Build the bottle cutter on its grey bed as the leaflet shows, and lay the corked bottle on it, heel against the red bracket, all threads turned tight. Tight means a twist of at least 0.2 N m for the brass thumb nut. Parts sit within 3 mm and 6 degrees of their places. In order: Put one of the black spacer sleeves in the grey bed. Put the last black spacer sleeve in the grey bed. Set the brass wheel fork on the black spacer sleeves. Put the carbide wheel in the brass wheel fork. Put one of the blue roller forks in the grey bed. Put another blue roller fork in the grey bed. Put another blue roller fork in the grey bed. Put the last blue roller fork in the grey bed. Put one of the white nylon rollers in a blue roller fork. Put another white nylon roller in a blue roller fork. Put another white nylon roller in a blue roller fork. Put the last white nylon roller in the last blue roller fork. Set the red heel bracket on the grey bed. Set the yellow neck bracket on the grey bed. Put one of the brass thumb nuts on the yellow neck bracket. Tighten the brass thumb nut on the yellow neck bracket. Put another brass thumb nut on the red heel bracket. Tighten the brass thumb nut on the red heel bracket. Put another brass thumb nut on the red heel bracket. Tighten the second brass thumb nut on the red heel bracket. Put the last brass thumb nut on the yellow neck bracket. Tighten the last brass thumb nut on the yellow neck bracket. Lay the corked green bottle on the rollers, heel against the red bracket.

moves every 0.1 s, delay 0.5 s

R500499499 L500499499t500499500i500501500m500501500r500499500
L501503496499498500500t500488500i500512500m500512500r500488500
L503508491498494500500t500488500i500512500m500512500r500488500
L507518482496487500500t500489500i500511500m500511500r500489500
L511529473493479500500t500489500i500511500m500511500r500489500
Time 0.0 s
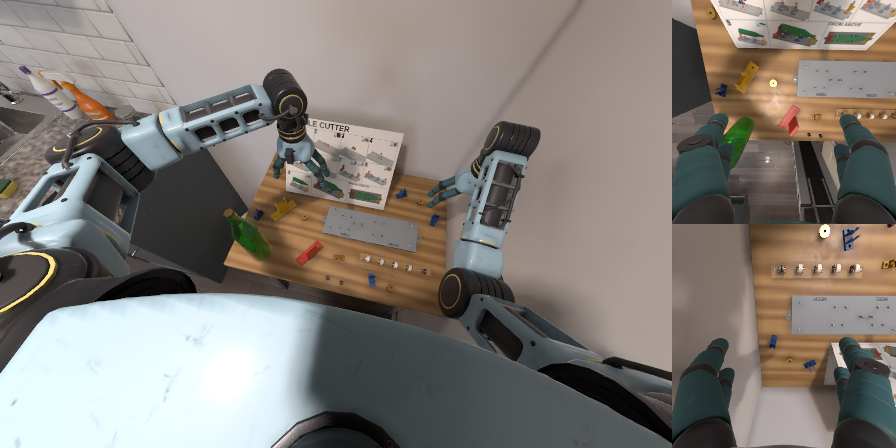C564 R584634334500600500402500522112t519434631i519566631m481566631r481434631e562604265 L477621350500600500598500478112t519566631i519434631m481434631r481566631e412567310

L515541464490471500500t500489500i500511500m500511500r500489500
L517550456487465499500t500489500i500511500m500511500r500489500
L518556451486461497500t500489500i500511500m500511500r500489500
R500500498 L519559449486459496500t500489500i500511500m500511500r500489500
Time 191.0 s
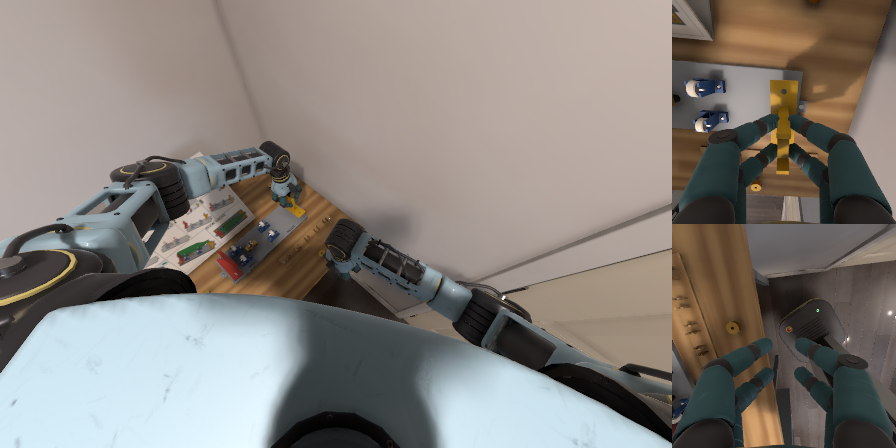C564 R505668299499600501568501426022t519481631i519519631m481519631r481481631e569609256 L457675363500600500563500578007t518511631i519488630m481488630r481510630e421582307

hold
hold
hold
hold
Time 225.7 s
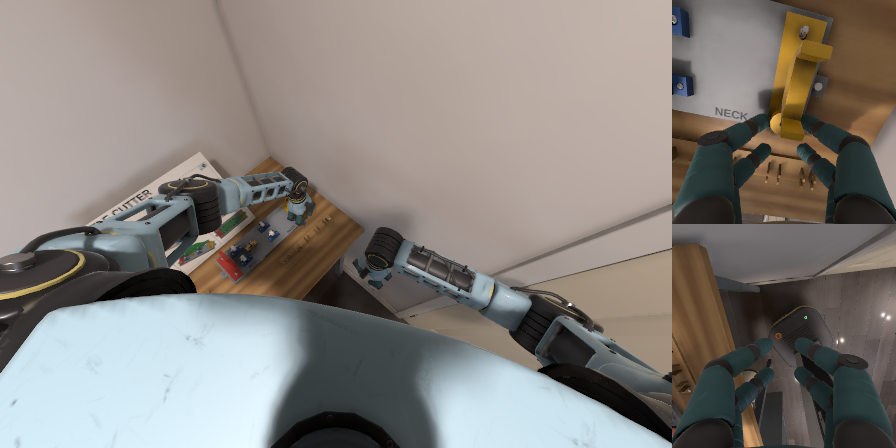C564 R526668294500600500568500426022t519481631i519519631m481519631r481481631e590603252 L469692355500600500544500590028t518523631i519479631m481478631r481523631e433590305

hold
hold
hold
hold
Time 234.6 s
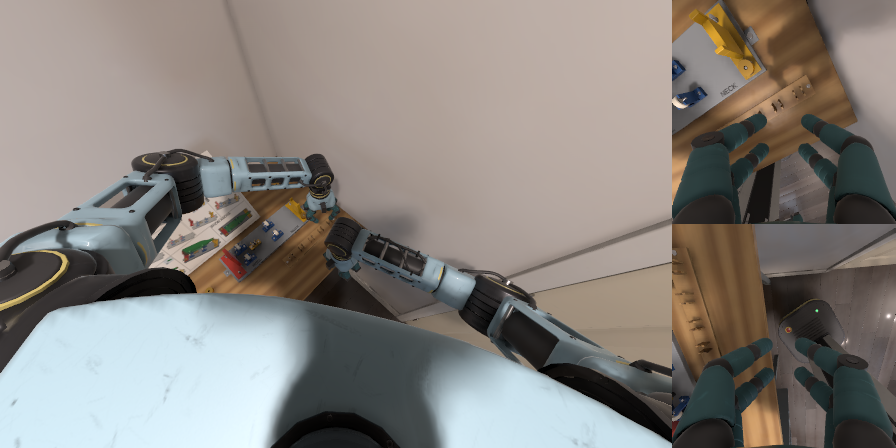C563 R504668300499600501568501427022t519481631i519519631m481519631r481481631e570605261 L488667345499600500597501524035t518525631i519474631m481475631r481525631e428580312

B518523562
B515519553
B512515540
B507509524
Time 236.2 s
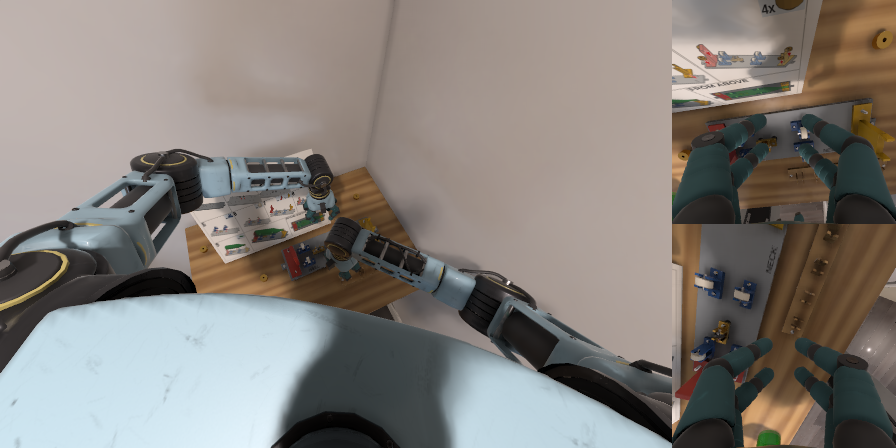C564 R505668299500600500568500427022t519481631i519519631m481519631r481481631e571605261 L488667343500600500597500523036t518526631i519474631m481474631r481526631e428580310

L443500444499524500500
L444504444499525501500
L446509445499525501500
L449518448499525501500
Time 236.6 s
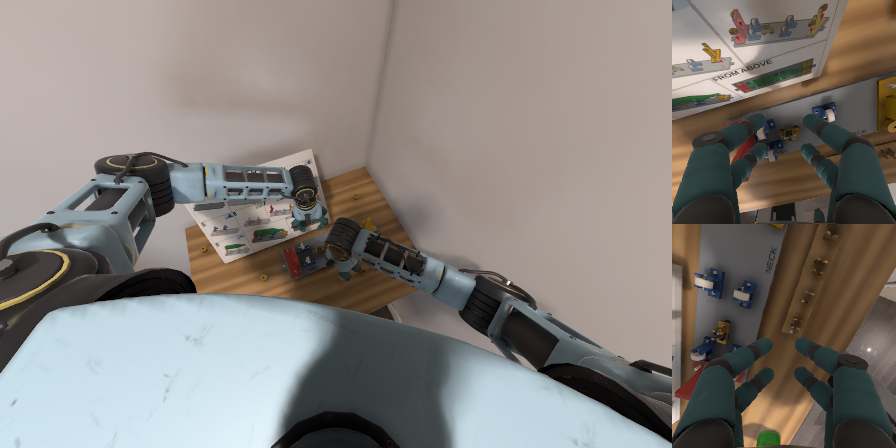C563 R505668299500600500568500427022t519481631i519519631m481519631r481481631e571605262 L478667333500600501600500508038t518527631i519473631m481473631r481527631e416578308

L451527452499524501500
L455536457499523500500
R501500499 L459542462499522500500
L466541468500519500500
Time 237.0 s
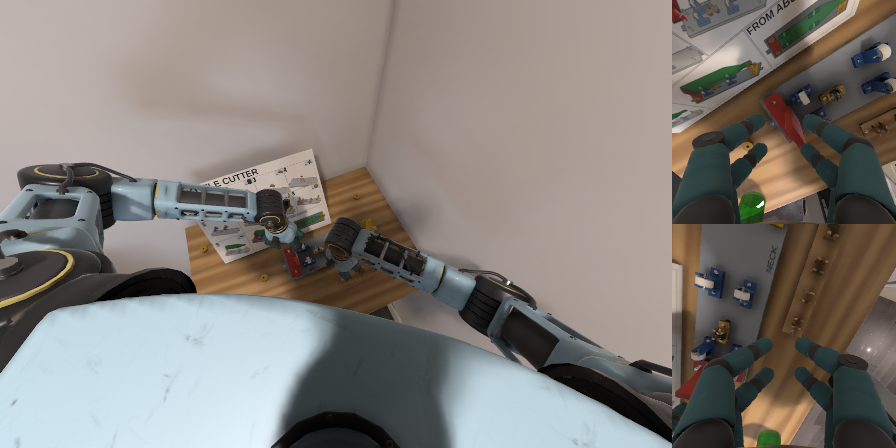C563 R505668300500600500568500427022t519481631i519519631m481519631r481481631e571605262 L460668316500600501598500481038t518527631i519473631m481473631r481527631e399573298

L474536475500515500500e502509497
L484526483500510500500
L491517490
L496509494
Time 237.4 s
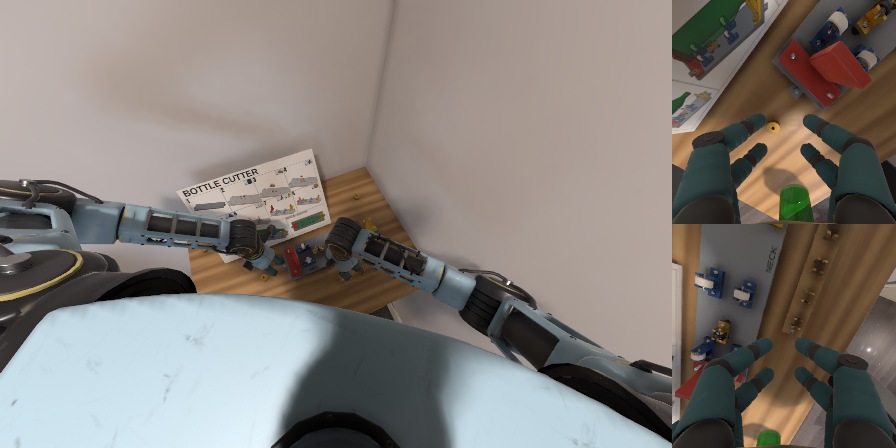C563 R505668300500600500568500427022t519481631i519519631m481519631r481481631e571605262 L444677301500600500589500455038t518527631i519473631m481473631r481527631e390570289

hold
hold
hold
hold
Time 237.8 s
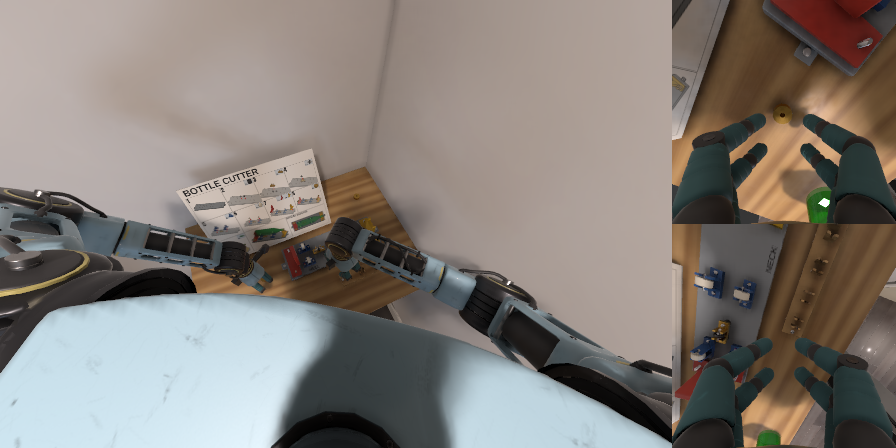C563 R505668300500600500568500427022t519481631i519519631m481519631r481481631e572605262 L436688294500600500581500441038t518527631i519473631m481473631r481527631e390572286

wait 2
L501502500
L501505501500501500500
L500511501
L500514500
L500514499
L500511499
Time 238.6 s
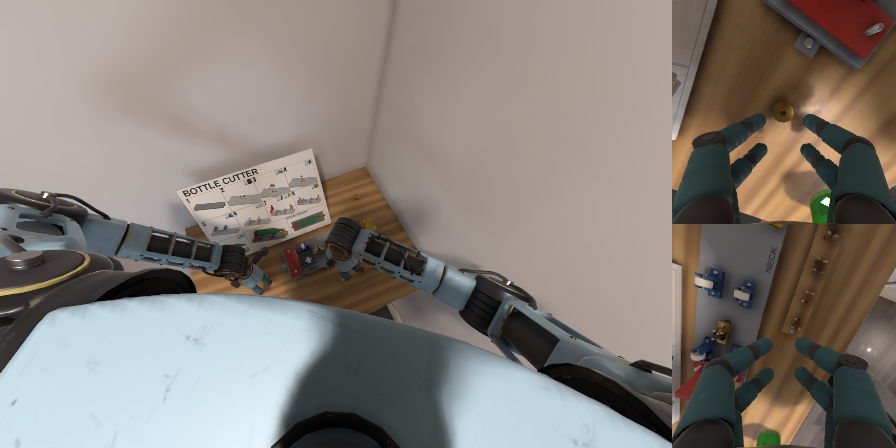C563 R505668300500600500568500427022t519481631i519519631m481519631r481481631e571605262 L435690293500600500580500440038t518527631i519473631m481473631r481527631e390573286

L500507499
hold
hold
hold
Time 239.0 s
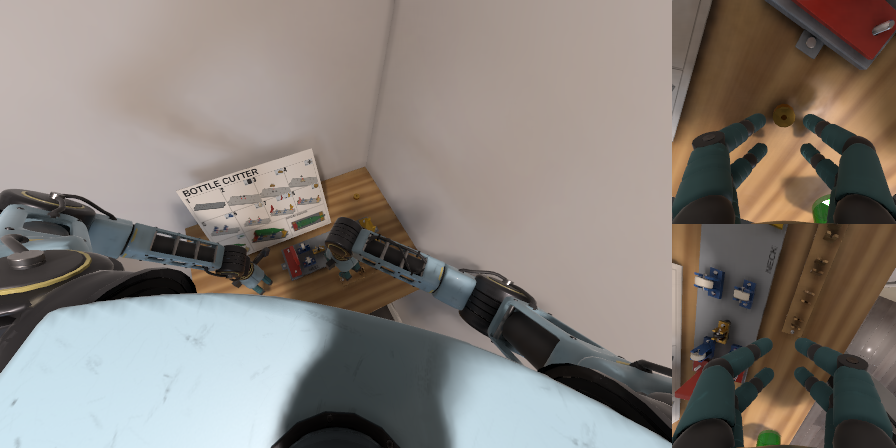C563 R505668300500600500568500427022t519481631i519519631m481519631r481481631e571605262 L435693293500600500580500440038t518527631i519473631m481473631r481527631e392575287

hold
hold
hold
hold
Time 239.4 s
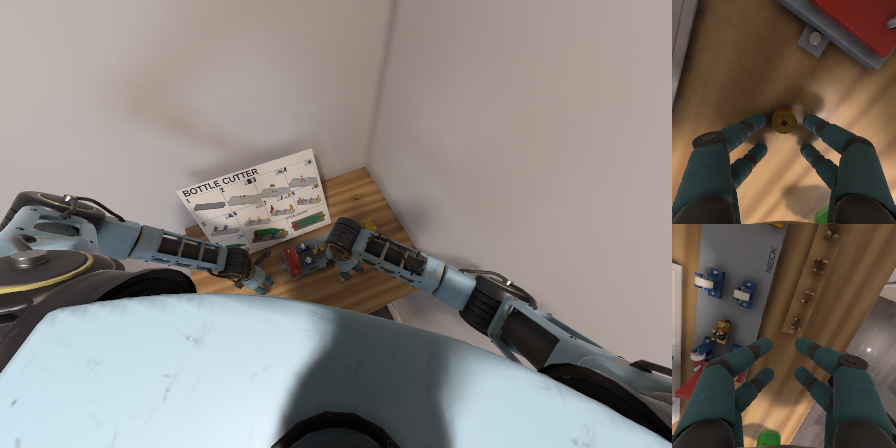C563 R505668300500600500568500427022t519481631i519519631m481519631r481481631e571605262 L435696293500600500580500440038t518527631i519473631m481473631r481527631e393577288

L500500499
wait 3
Lt500495500i500506500m500505500r500495500
hold
Lt500495500i500506500m500505500r500495500
Lt500495500i500505500m500505500r500495500
Lt500495500m500505500r500495500
Lt500495499i500509498m500508498r500492498
Lt500489495i500519492m500517493r500483493
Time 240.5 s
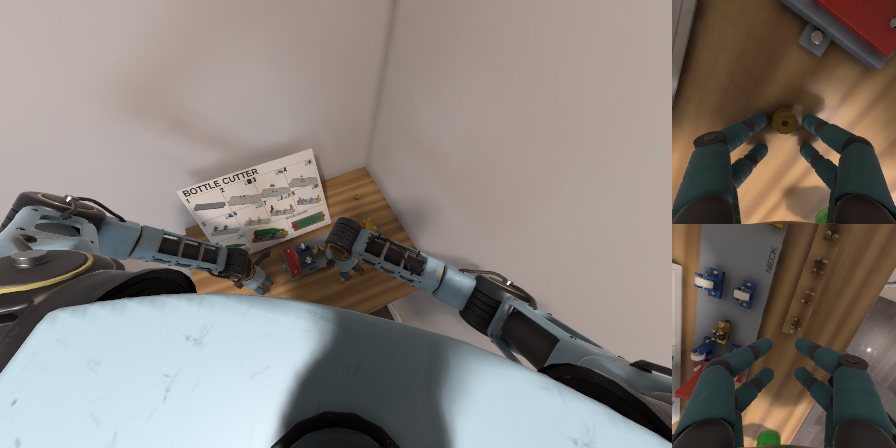C563 R505668300500600500568500427022t519481631i519519631m481519631r481481631e571605262 L434696293500600500580500440033t518525631i519476631m481475631r481525631e393577288

Lt500486494i500524489m500521491r500479491
L501498499t500489496i500519492m500512495r500488495
L502496500501501500500i500518493m500504499r500496499
L503492503501503500500t500490497i500516494m500502500r500498500
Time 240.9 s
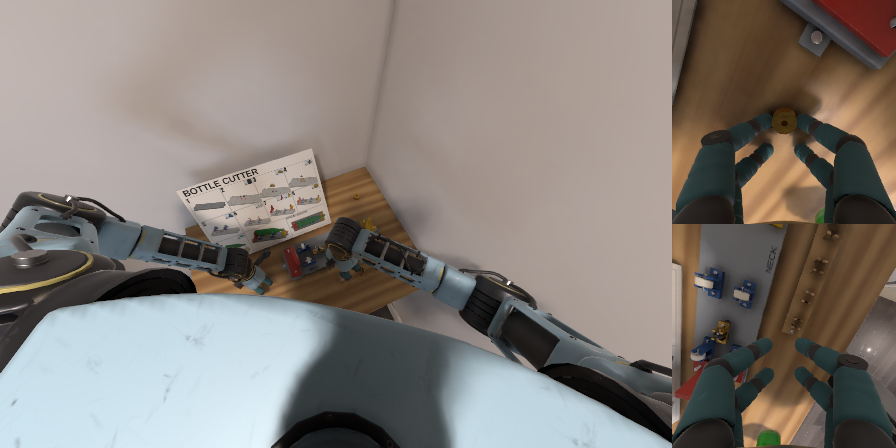C563 R505668300500600500568500427022t519481631i519519631m481519631r481481631e571605262 L434696293500600500580500440023t518520631i519481632m481481631r481519631e393577288

L509487511500510500500t500491498i500515495m500501500r500499500
L516481520500518500500t500492498i500513495m500499500r500500501
L526477533500528500500t500493498i500512496m500498500r500502500
L533475543500537500500t500495498i500510497m500497501r500503501
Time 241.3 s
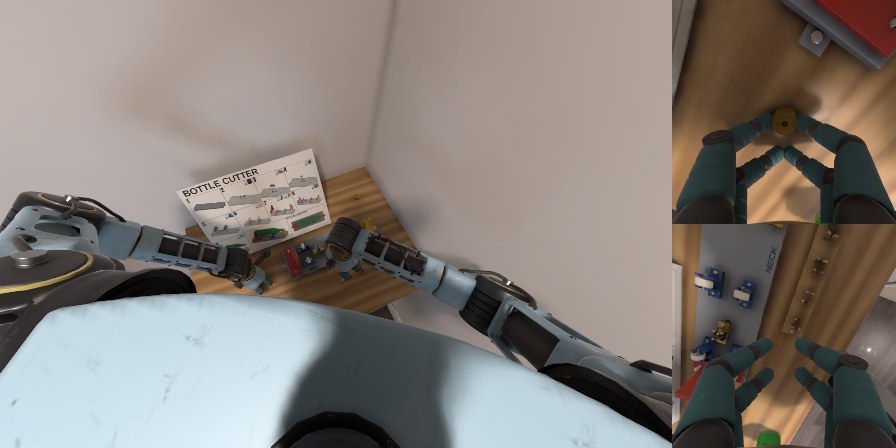C563 R505668300500600500568500427022t519481631i519519631m481519631r481481631e571605262 L434696293500600500580500440020t518518630i519483631m481494626r481506626e393577288

L537477549500541500500t500496499i500508498m500496502r500504502
L537482548500541500500m500496502r500504502e528493533
L531490540500534500500t500495499i500509497m500498501r500502501
L524497530500525500500
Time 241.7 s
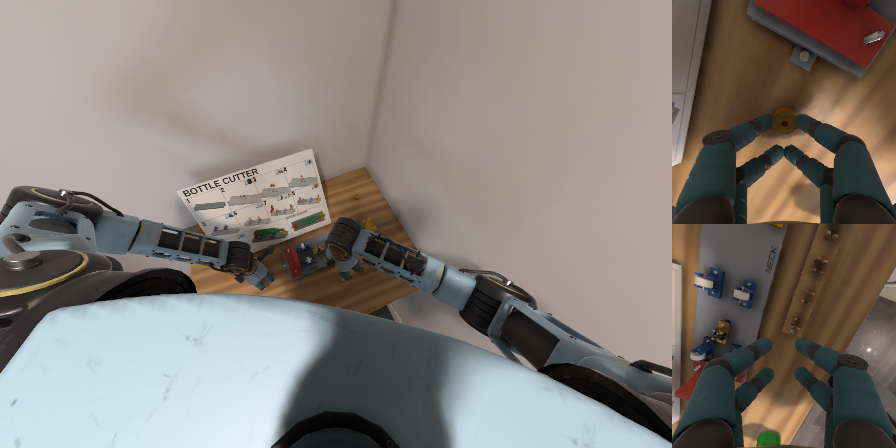C563 R505668300500600500568500427022t519481631i519519631m481519631r481481631e572605262 L437692298500600500572500430020t518519631i519482631m481493627r481507628e393575289

L515502518501515500500i500508498
L508505509501508500500t500495499i500507498m500499500r500501500
Lt500496499
Li500507498m500498501r500502500
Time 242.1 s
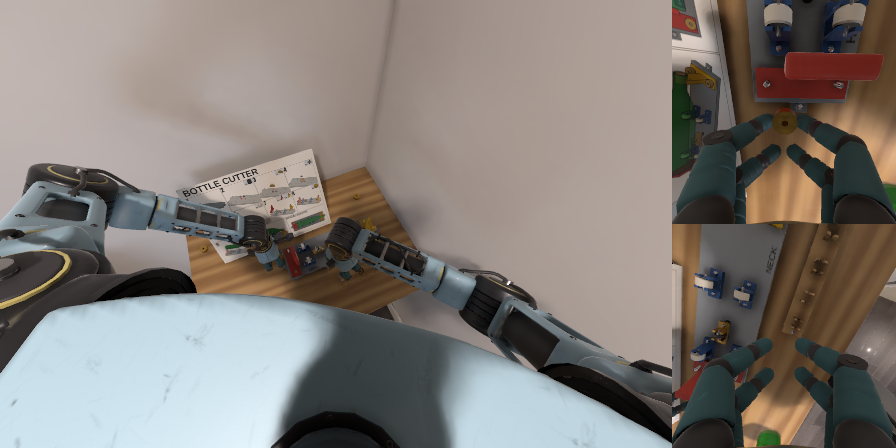C563 R505668300500600500568500426022t519481631i519519631m481519631r481481631e571605262 L449685313500600500535500406021t518519631i519482631m481489629r481511629e399573297

Li500506498
hold
hold
Li500507498
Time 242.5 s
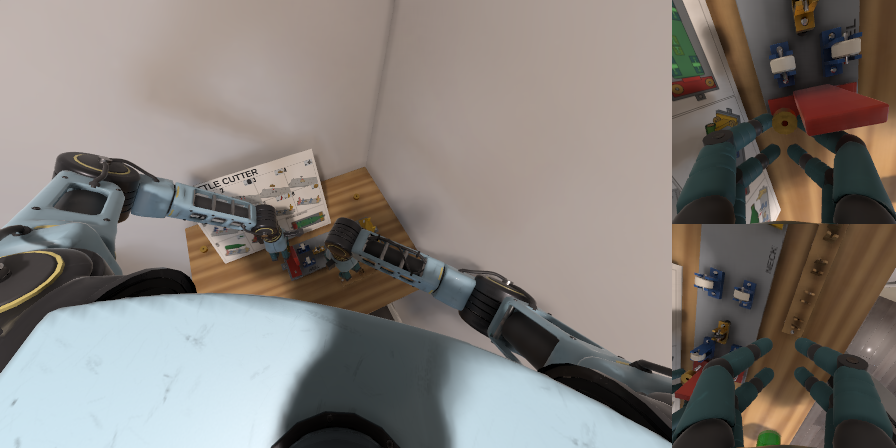C563 R505668300500600500568500426022t519481631i519519631m481519631r481481631e571605262 L453686319500600500518500402021t518519631i519482631m481488629r481512629e405573303

hold
Lm500501500r500499500
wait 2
L499500501
L497500502499500501500
Lm500499500r500501500
L499500501t500497499i500506498m500498500r500502500
L500502500
L500504499
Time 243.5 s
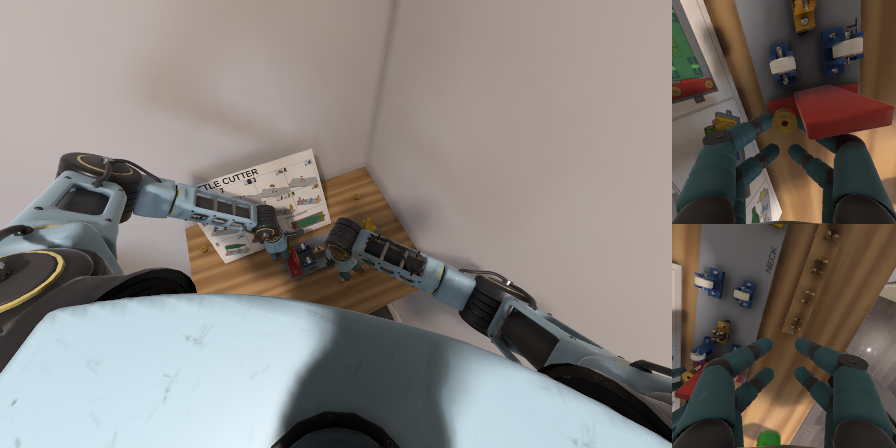C563 R505668300500600500568500426022t519481631i519519631m481519631r481481631e571605262 L453687319500600500517500402021t518519631i519482632m481487630r481513629e406574303

L500505498t500495499i500509497m500502499r500498500
L501506498t500493498i500511496m500505498r500495499
L501506499m500505498
L501507499
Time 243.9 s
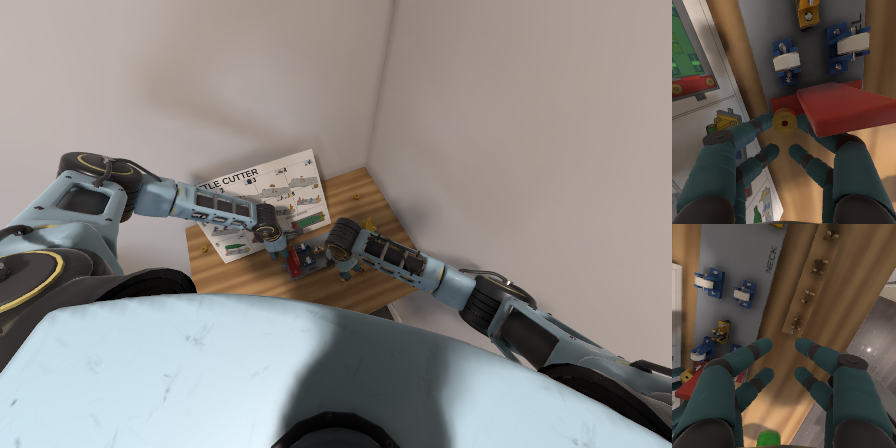C563 R505668300500600500568500426022t519481631i519519631m481519631r481481631e571605262 L453687320499600499517499402021t518519631i519482632m481487630r481513629e406574303

L501506499t500494498i500509497m500500501r500500499
L501505499t500495499i500508498m500498501r500502501
Lt500496499i500507498m500497501r500503501
Li500507498m500497501r500503501
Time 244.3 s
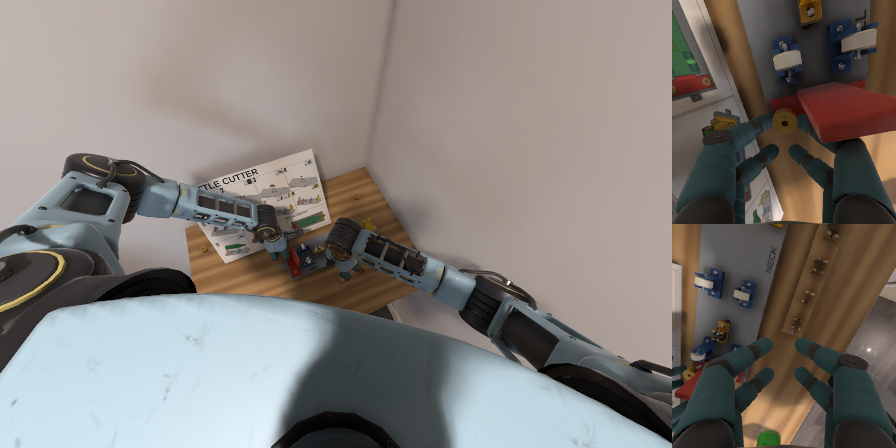C563 R505668300500600500568500427022t519481631i519519631m481519631r481481631e571605262 L452689320499600499517499402021t518519631i519482631m481488629r481512629e407575303

Lt500497499i500506498m500497501r500503501
hold
hold
L500500500500511500500t500495499i500508498m500501500r500499500
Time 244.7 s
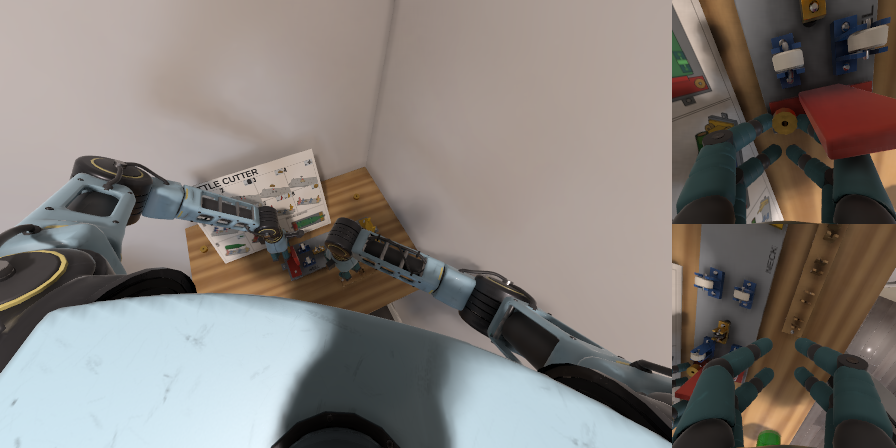C563 R505668300500600500568500427022t519481631i519519631m481519631r481481631e571605262 L453691320499600499517499402021t518519631i519482631m481490629r481510628e408576304

L500499502500524500500i500509497m500503499r500497499
L501499504500538500500t500494498
L502500506500547500500m500501499
L503500506500547500500t500496499i500508498m500499500r500501500e506499505
L503499505500541500500i500507498
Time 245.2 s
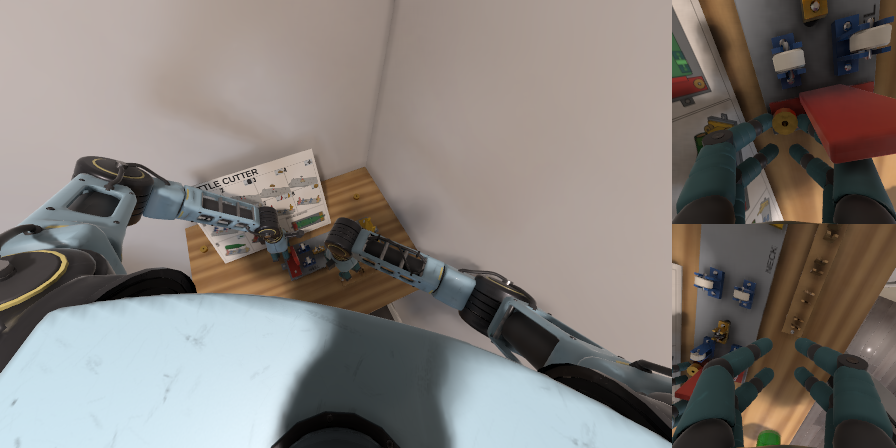C563 R505668300500600500568500426022t519481631i519519631m481519631r481481631e571605262 L453691320499600499517499402021t518520631i519482631m481486630r481514630e408576304

L502499503500528500500
hold
Li500508497
hold
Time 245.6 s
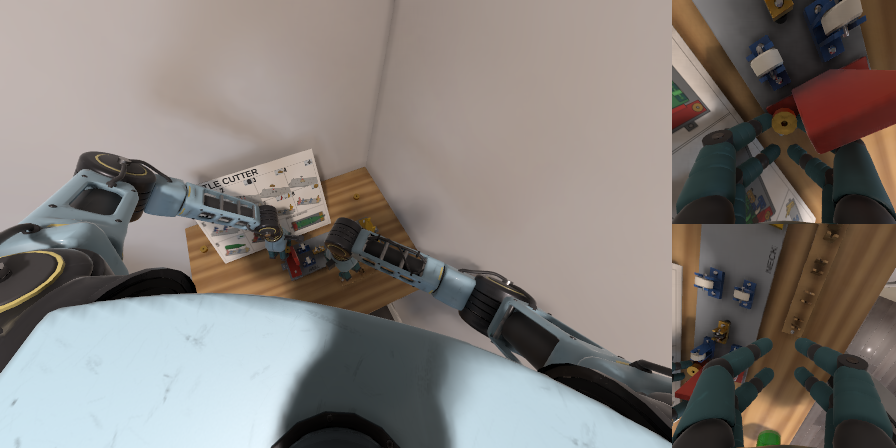C563 R505668300500600500568500427022t519481631i519519631m481519631r481481631e571605262 L453691322499600499483499401021t519519631i519482631m481489629r481511629e410575305

hold
Lr500499500
Lt500498499i500504499
Lt499500500i500500501r500501500
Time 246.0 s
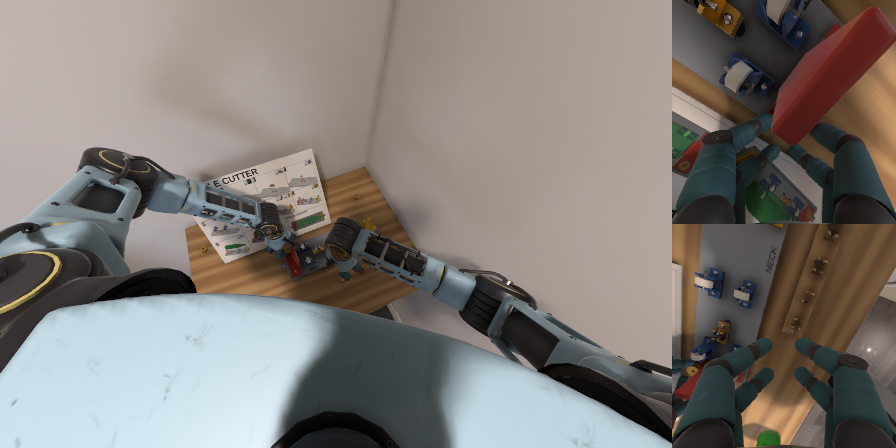C563 R505668300500600500568500426022t519481631i519519631m481519631r481481631e571605262 L453691323500600499449499414021t519519631i519482631m481488629r481513629e411575306

Lt500502500i500498500m500498500r500503500
Lt500504500i500496500m500495500r500505500
hold
Lt500502500m500496500r500504500
Lm500495501r500505501
Lm500495501r500505501
Lm500496501r500504501
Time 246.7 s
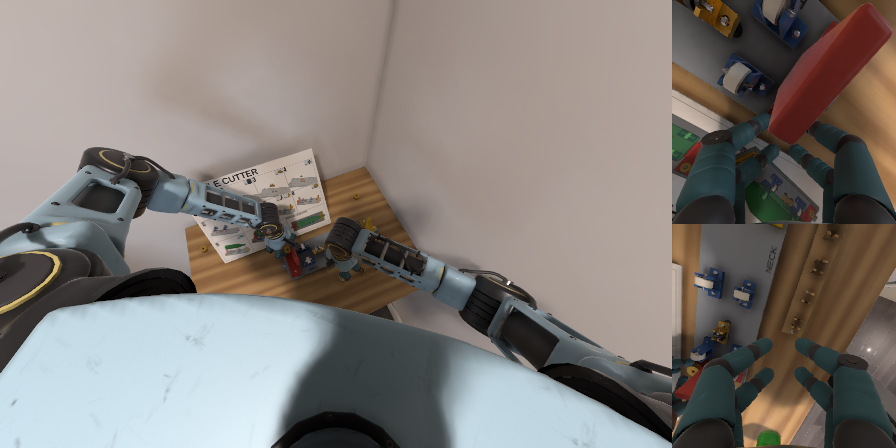C563 R505668300500600500568500427022t519481631i519519631m481519631r481481631e571605262 L453691323500600499448499415025t518521631i519480632m481487629r481514629e411575306

Lm500497501r500503501
hold
hold
L510499500
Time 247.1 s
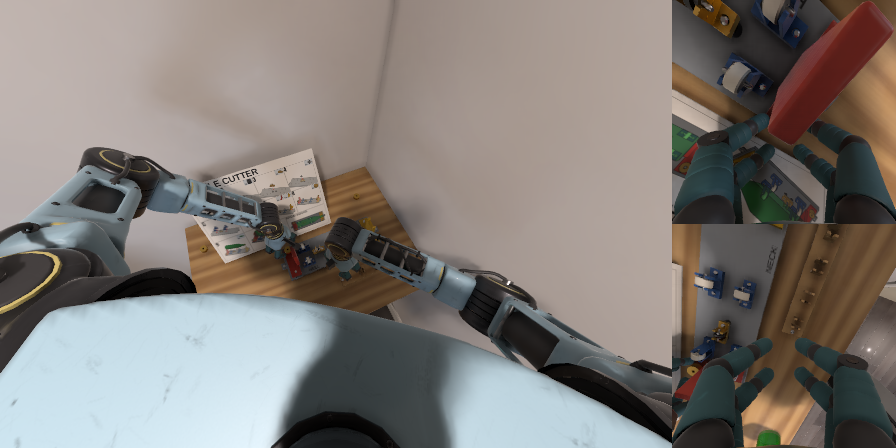C563 R505668300500600500568500427022t519481631i519519631m481519631r481481631e571605262 L453691323499600499447499415030t519523631i519477632m481481630r481519630e411575306

L517499501501500499500
L513499507
L502499512
L489499512t500498500
L480499508t500495499
L476500499t499491499
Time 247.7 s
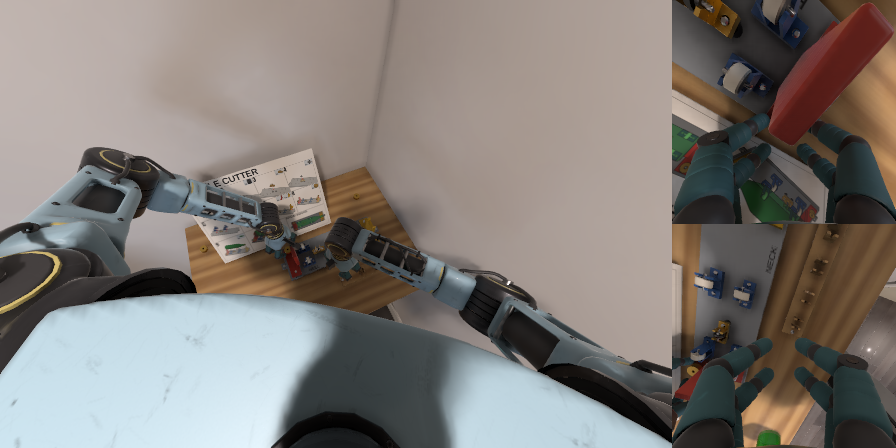C563 R505668300500600500568500427022t519481631i519519631m481519631r481481631e571605262 L454691323500600499447499415030t519523631i519477632m481478631r481522631e411575306

L479500490t499491498
L491500481t500495499
L505499478t500501500
L517499481
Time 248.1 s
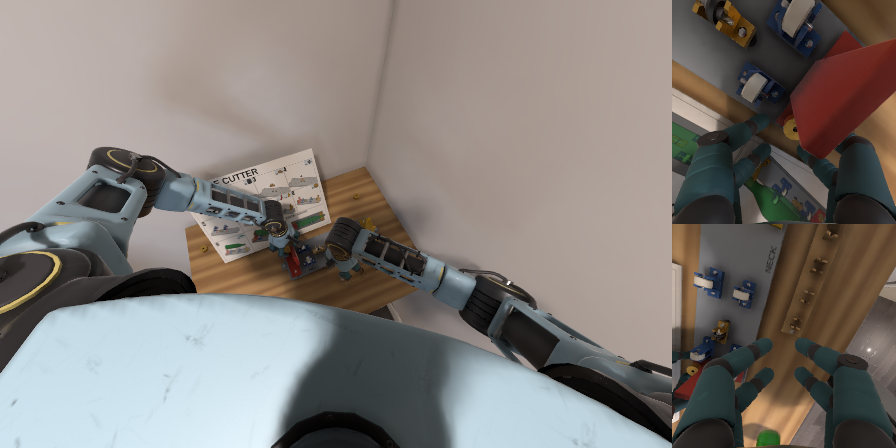C563 R505668300500600500568500426022t519481631i519519631m481519631r481481631e571605262 L455691326500600500447500415036t519530632i519477632m481478631r481523631e413575308

L524499488
L524499499i500506498
L520499511i500508498
L508499520i500503499
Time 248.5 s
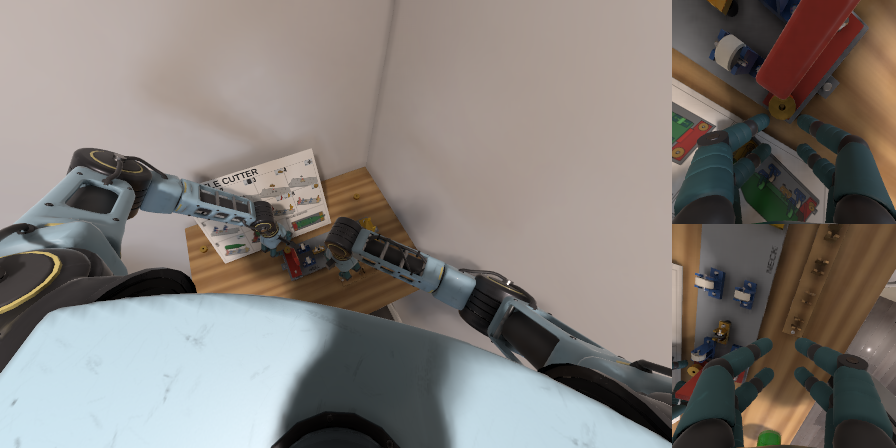C564 R505668300500600500568500426022t519481631i519519631m481519631r481481631e571605261 L449691324501600500448500415027t518521630i519477632m481478631r481523631e409574305

L497499521
L486499515
L479499509
L476500499t499492499
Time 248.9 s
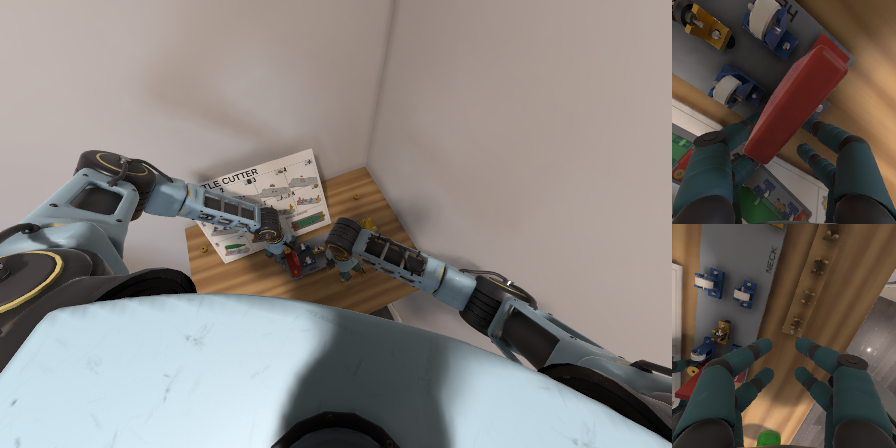C563 R505668299500600500568500426022t519481631i519519631m481519631r481481631e571605261 L455691320500600500448500415032t518523631i519474632m481478631r481523631e410575305

L479500490t500491498
L492500481t500496499
L505499478t500501500
L517499481
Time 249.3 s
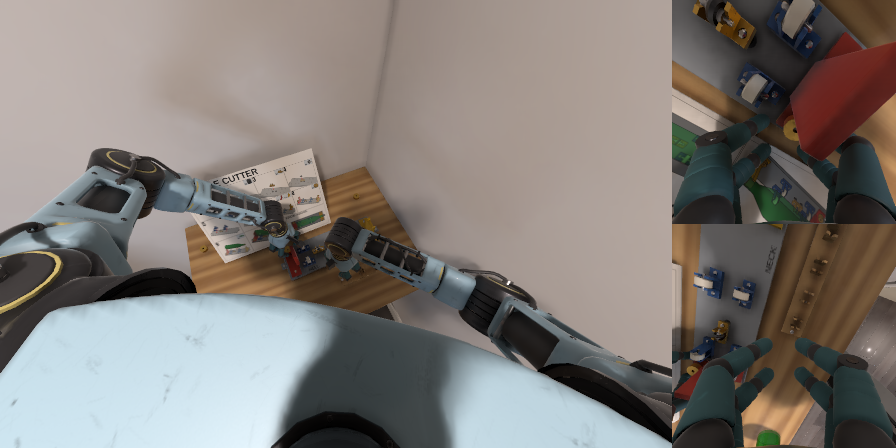C563 R505668300500600500568500427022t519481631i519519631m481519631r481481631e571605262 L455691326500600500447500415036t519530632i519477631m481478631r481523631e412575307

L523499488i500501500
L524499499i500506499
L520499511i500508499
L509499519i500504499
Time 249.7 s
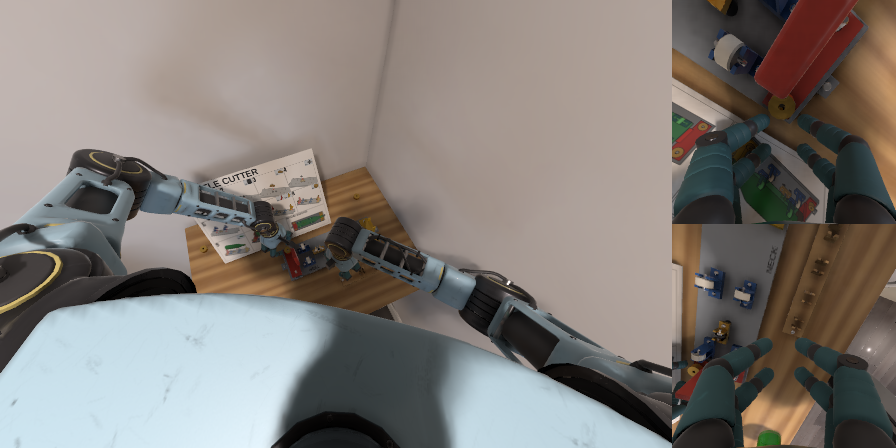C564 R505668300500600500568500426022t519481631i519519631m481519631r481481631e571605261 L449691324501600500448500415028t519521630i519477631m481478631r481523631e408574304

L498500520i500501500
L486500515i500499500
L478499509
L476499499t499492499
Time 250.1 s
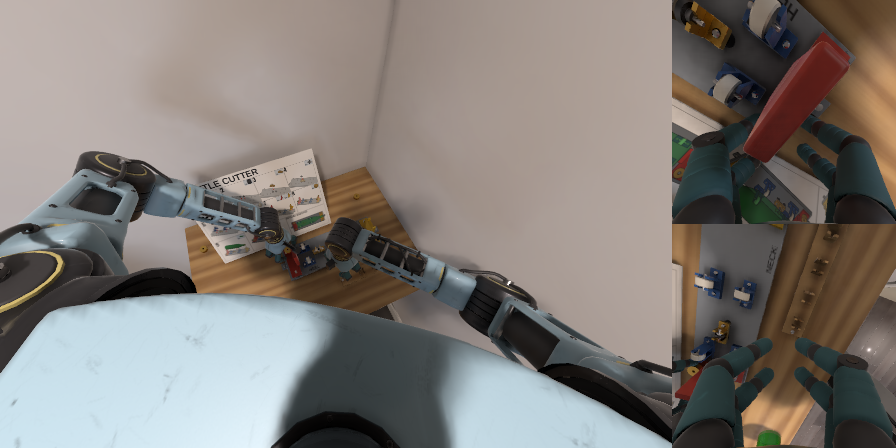C563 R505668299500600500568500426022t519481631i519519631m481519631r481481631e571605261 L455691320500600500448500415033t518523631i519474631m481478631r481523631e410575305

L479500490t500491499
L492500481
L505499478t501500500
L517498481t500502500e507502503
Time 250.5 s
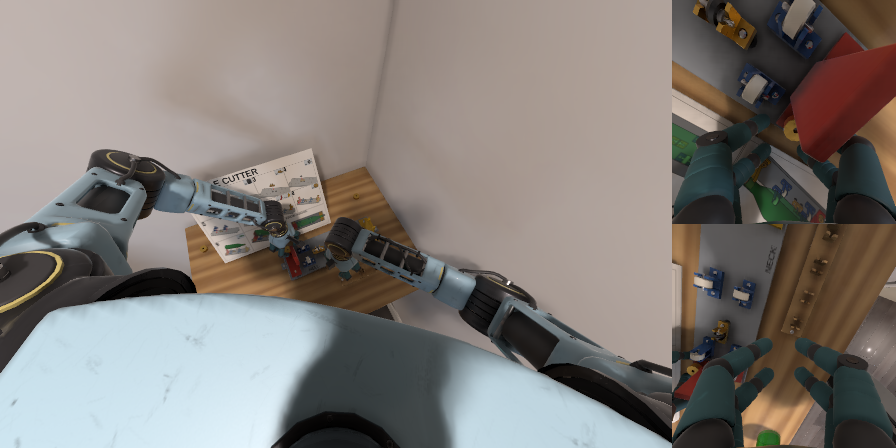C563 R505668300500600500568500427022t519481631i519519631m481519631r481481631e571605262 L455691326500600500447500415036t519530632i519478631m481478631r481523631e412576307

L523499488
L524499499i500506499
L520500511i500508499
L509499519i500503499
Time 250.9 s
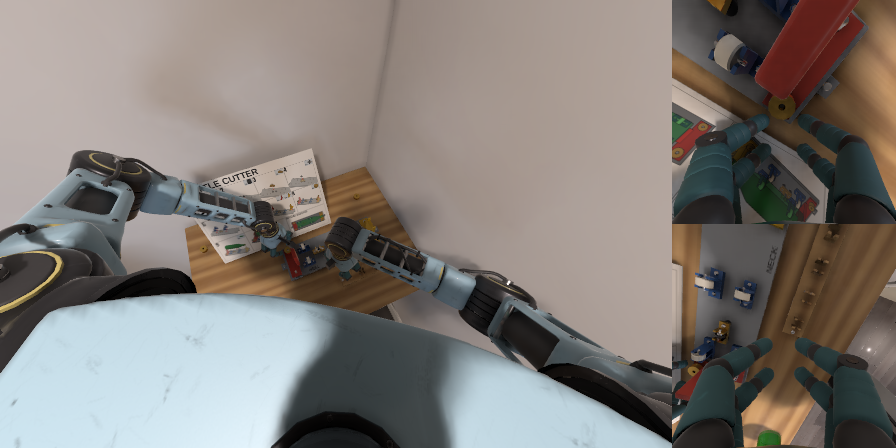C564 R505668300500600500568500426022t519481631i519519631m481519631r481481631e571605261 L449691324501600500447500415028t519521631i519477631m481478631r481523631e408574304

L497499521i500501500
L486499515
L478499509
L476500500t499492499
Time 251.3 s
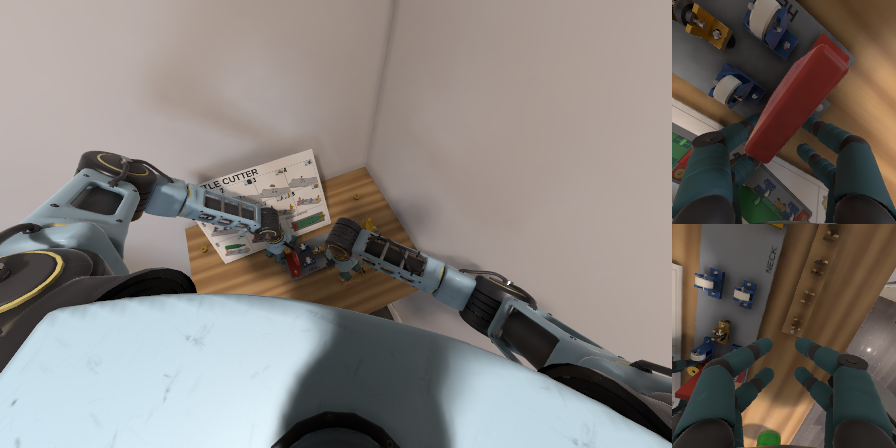C563 R505668299500600500568500426022t519481631i519519631m481519631r481481631e571605261 L455691320500600500448500415033t519523631i519474631m481478631r481523631e411576305

L479500490t499491499
L492499481t500496499
L505499478t500500499
L517499482t500502500
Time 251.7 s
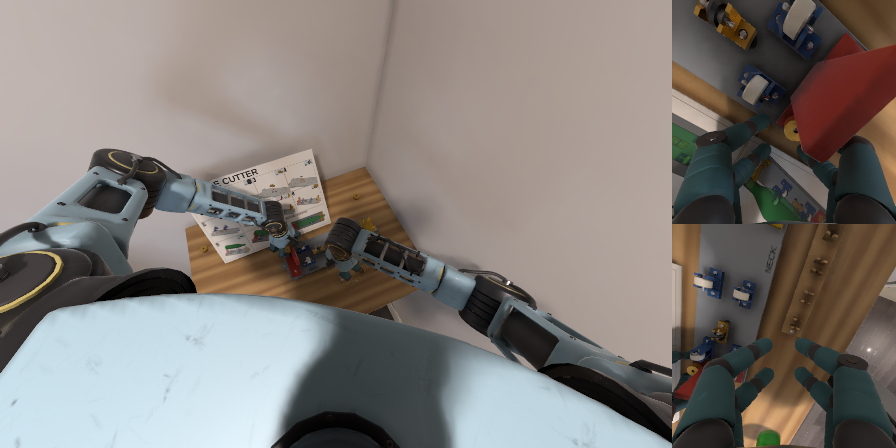C563 R505668300500600500568500426022t519481631i519519631m481519631r481481631e571605262 L456691326500600500447500415036t519530632i519477631m481478631r481523631e413576307

L522499487i500501500
L519499491i500505499
L511499494i500507498
Li500504499
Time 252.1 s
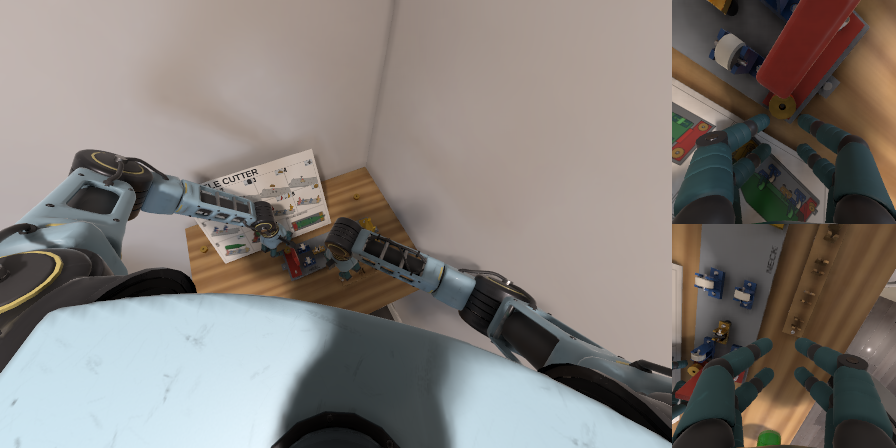C564 R505668300500600500568500426022t519481631i519519631m481519631r481481631e571605261 L449692324501600500448500415028t518521631i519477631m481478631r481523631e409574304

Li500501500
hold
hold
L506499507
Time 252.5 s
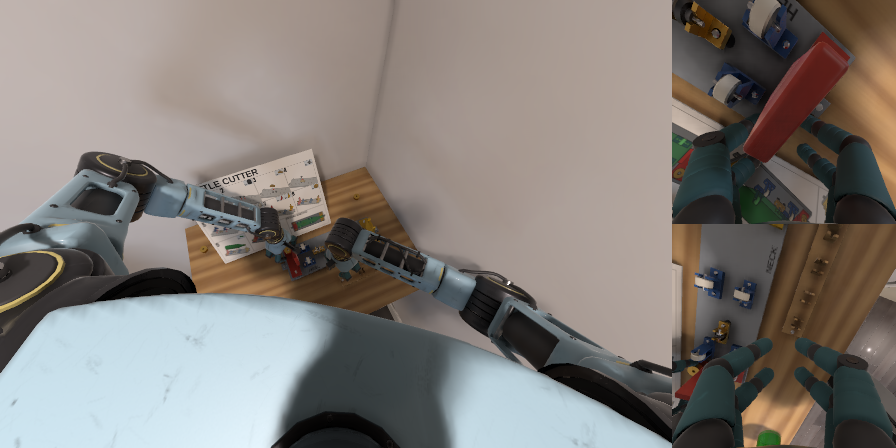C564 R505668299500600500568500427022t519481631i519519631m481519631r481481631e571605261 L454691320500600500448500415033t518523631i519474632m481478631r481523631e410576305

L510499515
L506499521
L496499521
L486499514
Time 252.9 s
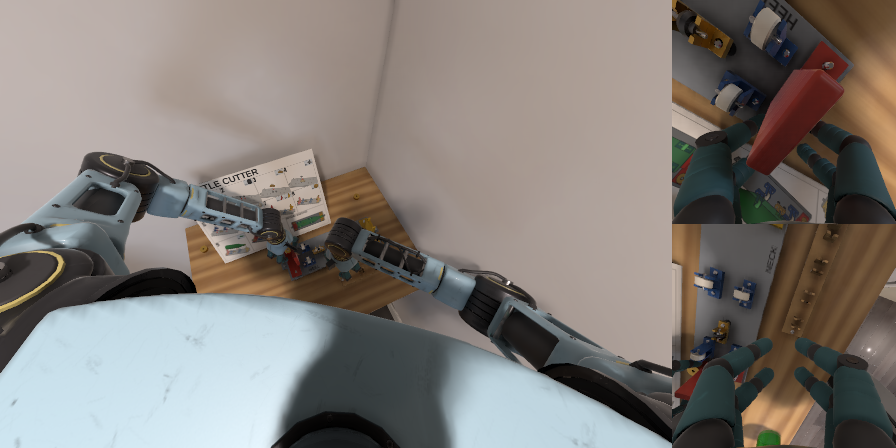C563 R505668300500600500568500426022t519481631i519519631m481519631r481481631e571605262 L455691320500600500448500415030t518523631i519477631m481478631r481523631e410576305

L478499509
L476500499t499491499
L479500490t499491499
L491500481
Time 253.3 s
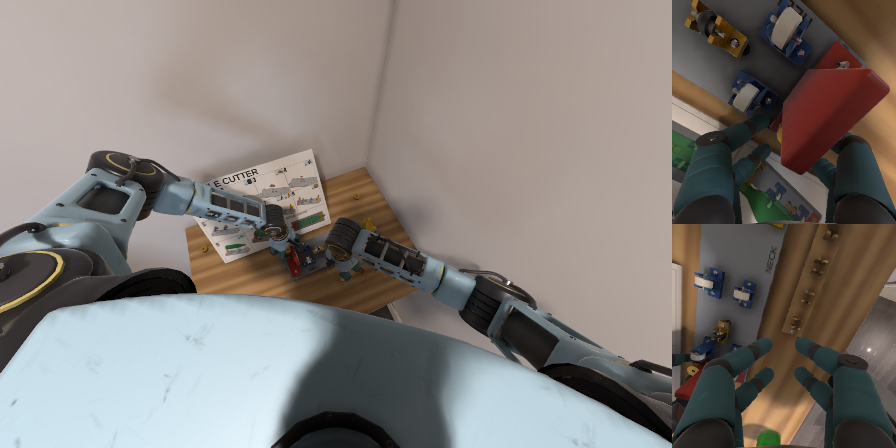C563 R505668300500600500568500426022t519481631i519519631m481519631r481481631e571605262 L457691323500600500447500415030t518523631i519477631m481478631r481523631e413576307

L505499478t501500500
L517499482t500502500
L523499488t500502500
L524500499
